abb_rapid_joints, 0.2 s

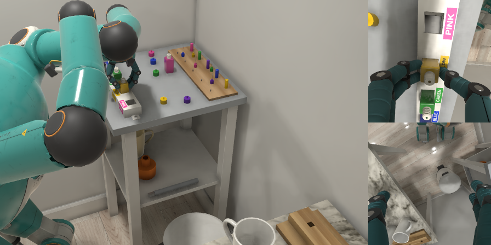R joints 144 57 -62 122 130 -98 14, 299 -55 241, 0 0 -100, 0 100 0, 126, tips 0 -75 146, 12 74 147, -12 74 147. L joints 147 -2 113 140 -104 -76 -78, 315 369 60, 0 0 -100, -90 -43 0, 23, tips 0 21 145, 12 -20 146, -12 -20 146. Torso joints 360. Base. Camera 504 -875 847, 1 80 -60, 100 0 2
T_ROB_R: MoveAbsJ [143.8,56.8,-62.3,121.7,130.1,-98.1,13.7], vmax, fine, tool0;
T_ROB_R: g_MoveTo 126.1;
T_ROB_R: Set_thumb [0.0,-74.9,145.6];
T_ROB_R: Set_index [11.5,73.6,146.7];
T_ROB_R: Set_middle [-11.5,73.6,146.7];
T_ROB_L: MoveAbsJ [147.2,-1.8,113.1,140.3,-103.8,-75.9,-77.7], vmax, fine, tool0;
T_ROB_L: g_MoveTo 23.3;
T_ROB_L: Set_thumb [0.0,20.8,144.9];
T_ROB_L: Set_index [11.5,-19.5,146.0];
T_ROB_L: Set_middle [-11.5,-19.7,146.0];
Set_torso [360.1];
Set_base [0.0,0.0,0.0];

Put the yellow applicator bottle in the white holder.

T_ROB_L: g_MoveTo 9.6;
T_ROB_L: Set_thumb [0.0,21.8,144.9];
T_ROB_L: Set_index [11.5,-20.5,146.1];
T_ROB_L: Set_middle [-11.5,-20.7,146.0];
Set_base [-0.1,0.0,0.0];
